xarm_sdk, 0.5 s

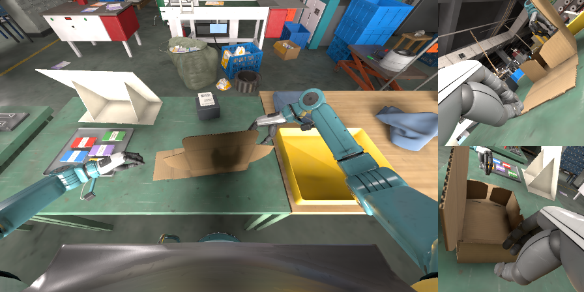R 487 -155 915, -27 18 -95, 40 92 6, 24, tips 15 27 124, 21 66 125, 4 67 125. L 433 332 835, 36 -54 -76, -43 63 -65, 0, tips 15 -47 122, 22 -50 125, 7 -48 124. Base. Head 0 54. Camera 132 0 1378, 58 0 -81, 0 -100 0
right.set_servo_cartesian([486.6, -154.6, 915.0, 176.3, -18.4, 157.7])
right.set_gripper_position(211)
right.move_thumb(15.0, 27.3, 124.3)
right.move_index(21.1, 65.8, 125.0)
right.move_middle(4.2, 66.5, 125.4)
left.set_servo_cartesian([433.3, 331.8, 835.2, -139.8, -0.1, -146.1])
left.set_gripper_position(0)
left.move_thumb(14.9, -47.4, 122.2)
left.move_index(21.9, -50.2, 125.3)
left.move_middle(6.8, -48.0, 124.1)
base.move(0.0, 0.0, 0.0)
head.move(0.1, 54.4)

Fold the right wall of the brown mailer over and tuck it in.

right.set_servo_cartesian([477.7, -118.9, 914.5, 178.7, -13.2, 177.4])
right.set_gripper_position(212)
right.move_thumb(15.4, 27.6, 123.9)
right.move_index(21.1, 66.4, 124.9)
right.move_middle(4.3, 66.7, 125.5)
left.set_servo_cartesian([433.0, 331.5, 835.4, -140.0, -0.1, -146.2])
left.move_thumb(19.2, -74.9, 106.5)
left.move_index(18.8, -28.1, 113.4)
left.move_middle(5.0, -39.5, 119.5)
base.move(-0.1, 0.1, 0.0)
head.move(0.0, 54.4)
